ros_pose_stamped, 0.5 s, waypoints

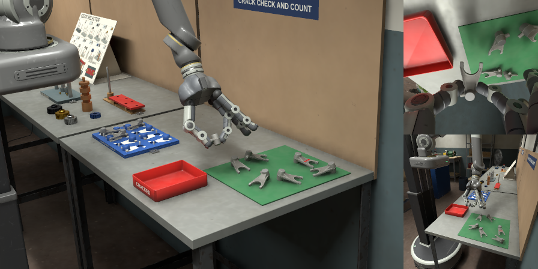R 482 -127 117, 0 -53 -85, 98 -17 11, 18, tips 0 -23 176, 30 101 174, 0 19 177, -30 102 174. Base. Camera -252 -1370 652, 46 82 -34, 86 -50 -5
pose: {position: {x: 0.4817, y: -0.1267, z: 0.1175}, orientation: {x: 0.745, y: 0.607, z: -0.175, w: 0.214}}
gripper: {position: 0.0182}
thumb: {thumb_x: 0.0000, thumb_y: -0.0228, thumb_z: 0.1757}
index: {index_x: 0.0303, index_y: 0.1006, index_z: 0.1739}
middle: {middle_x: 0.0000, middle_y: 0.0186, middle_z: 0.1771}
ring: {ring_x: -0.0303, ring_y: 0.1019, ring_z: 0.1740}
base: {forward: 0.0000, left: 0.0000, turn_left: 0.000}

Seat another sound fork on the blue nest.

pose: {position: {x: 0.4497, y: -0.0680, z: 0.1731}, orientation: {x: 0.750, y: 0.497, z: -0.290, w: 0.328}}
gripper: {position: 0.0041}
thumb: {thumb_x: 0.0000, thumb_y: -0.0150, thumb_z: 0.1734}
index: {index_x: 0.0303, index_y: 0.0956, index_z: 0.1763}
middle: {middle_x: 0.0000, middle_y: 0.0073, middle_z: 0.1729}
ring: {ring_x: -0.0303, ring_y: 0.1086, ring_z: 0.1701}
